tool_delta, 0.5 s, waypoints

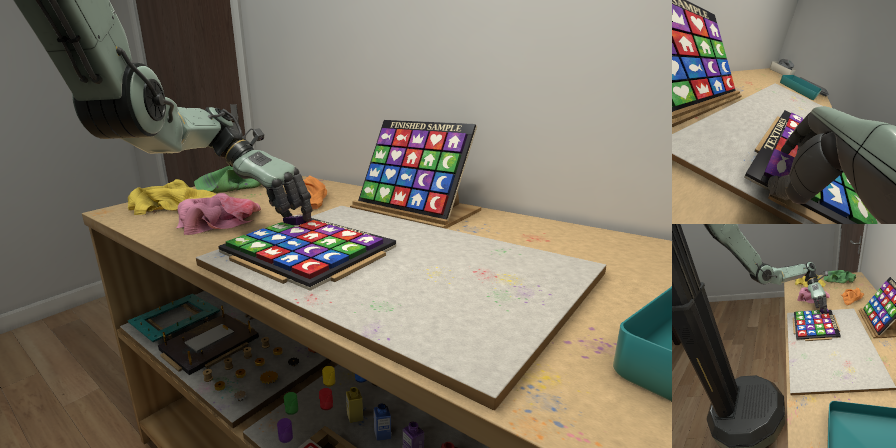R -103 293 929, 31 95 6, 72 -20 -67, 25, tips 19 26 149, 20 86 150, 8 53 80, -14 51 71. Base. Camera 348, -2 33 94, 100 5 0

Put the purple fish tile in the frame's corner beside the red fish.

R500500501500500500503t500498500i500503500m500499501r500500500 B500500500
